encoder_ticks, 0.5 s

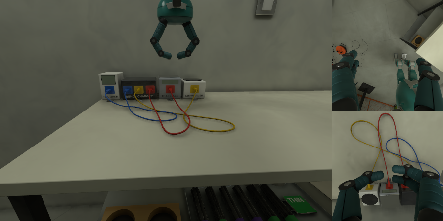R joints 119 88 -78 106 105 -92 -13, 497 -306 155, 0 0 -100, 53 85 0, 15, tips 0 -16 129, 12 16 130, -12 16 131. L joints 159 79 -106 80 -61 106 -58, 521 314 336, 0 0 -100, 0 -100 0, 126, tips 0 75 145, 12 -74 147, -12 -74 147. Torso joints 351. Base. Head -34 20. Camera 168 -53 153, 78 -53 -34, -56 -83 0
3404,3053,1163,3252,3244,1001,1898,15,0,-16,129,12,16,130,-12,16,131,3856,2946,845,2959,1358,3251,1386,126,0,75,145,12,-74,147,-12,-74,147,351,0,0,2048,1657,2272

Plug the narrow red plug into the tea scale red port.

done
